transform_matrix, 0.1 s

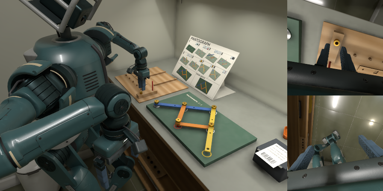R 311 -312 231, -1 0 -100, -38 -92 0, 110. L 197 394 75, 0 0 -100, -68 73 -1, 27. Base. Camera 466 -663 676, -20 83 -52, 97 22 -3
right matrix: 0.923 -0.384 -0.005 0.311 -0.384 -0.923 0.001 -0.312 -0.005 0.001 -1.000 0.231; gripper: 0.110
left matrix: -0.731 -0.682 0.004 0.197 -0.682 0.731 -0.004 0.394 0.000 -0.006 -1.000 0.075; gripper: 0.027
base: 0.000 0.000 0.000

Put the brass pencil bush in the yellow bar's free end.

right matrix: 0.923 -0.384 -0.006 0.311 -0.384 -0.923 0.000 -0.312 -0.005 0.002 -1.000 0.231
left matrix: -0.723 -0.691 0.000 0.192 -0.691 0.723 -0.001 0.392 0.001 -0.001 -1.000 0.067
